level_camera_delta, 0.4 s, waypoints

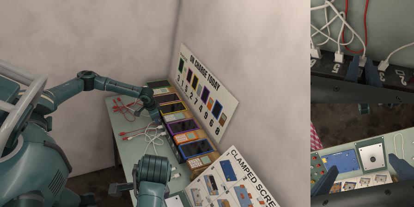R 31 598 222, 0 100 0, -33 0 94, 110. L 77 832 784, 31 94 11, -34 0 94, 15. Base. Camera 866, 6 67 74, 100 -9 0

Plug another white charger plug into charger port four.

R501500501500500500500 L502500501500500500492 B500500500
